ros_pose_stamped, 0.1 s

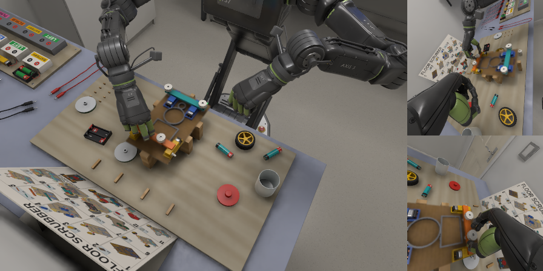R 605 -30 965, -1 0 -100, 57 82 -1, 30, tips 15 25 124, 23 70 125, 6 71 125, -10 40 66, -21 39 59. L 455 203 1045, -1 0 -100, -71 71 1, 0, tips 17 -40 106, 20 -52 107, 7 -44 68, -10 -41 60, -22 -40 55. Base. Camera 912 334 1639, -47 -26 -85, -51 86 2
right_pose: {position: {x: 0.6050, y: -0.0300, z: 0.9651}, orientation: {x: -0.300, y: -0.954, z: 0.002, w: 0.002}}
right_gripper: {position: 0.0302}
right_thumb: {thumb_x: 0.0152, thumb_y: 0.0252, thumb_z: 0.1237}
right_index: {index_x: 0.0234, index_y: 0.0703, index_z: 0.1250}
right_middle: {middle_x: 0.0061, middle_y: 0.0705, middle_z: 0.1248}
right_ring: {ring_x: -0.0099, ring_y: 0.0402, ring_z: 0.0659}
right_little: {little_x: -0.0210, little_y: 0.0393, little_z: 0.0590}
left_pose: {position: {x: 0.4554, y: 0.2027, z: 1.0447}, orientation: {x: 0.382, y: -0.924, z: -0.002, w: 0.003}}
left_gripper: {position: 0.0000}
left_thumb: {thumb_x: 0.0170, thumb_y: -0.0400, thumb_z: 0.1057}
left_index: {index_x: 0.0202, index_y: -0.0516, index_z: 0.1071}
left_middle: {middle_x: 0.0068, middle_y: -0.0443, middle_z: 0.0678}
left_ring: {ring_x: -0.0099, ring_y: -0.0415, ring_z: 0.0600}
left_little: {little_x: -0.0216, little_y: -0.0401, little_z: 0.0547}
base: {forward: 0.0000, left: 0.0000, turn_left: 0.000}

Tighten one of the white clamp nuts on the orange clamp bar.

right_pose: {position: {x: 0.6046, y: -0.0305, z: 0.9631}, orientation: {x: -0.301, y: -0.954, z: 0.002, w: 0.002}}
right_gripper: {position: 0.0332}
right_thumb: {thumb_x: 0.0153, thumb_y: 0.0222, thumb_z: 0.1247}
right_index: {index_x: 0.0234, index_y: 0.0706, index_z: 0.1252}
right_middle: {middle_x: 0.0060, middle_y: 0.0706, middle_z: 0.1249}
right_ring: {ring_x: -0.0099, ring_y: 0.0402, ring_z: 0.0667}
right_little: {little_x: -0.0210, little_y: 0.0393, little_z: 0.0600}
left_pose: {position: {x: 0.4550, y: 0.2024, z: 1.0449}, orientation: {x: 0.382, y: -0.924, z: -0.002, w: 0.003}}
left_thumb: {thumb_x: 0.0175, thumb_y: -0.0419, thumb_z: 0.1054}
left_index: {index_x: 0.0195, index_y: -0.0496, index_z: 0.1065}
left_middle: {middle_x: 0.0068, middle_y: -0.0443, middle_z: 0.0679}
left_ring: {ring_x: -0.0102, ring_y: -0.0416, ring_z: 0.0597}
left_little: {little_x: -0.0207, little_y: -0.0402, little_z: 0.0542}
base: {forward: -0.0002, left: 0.0000, turn_left: 0.000}
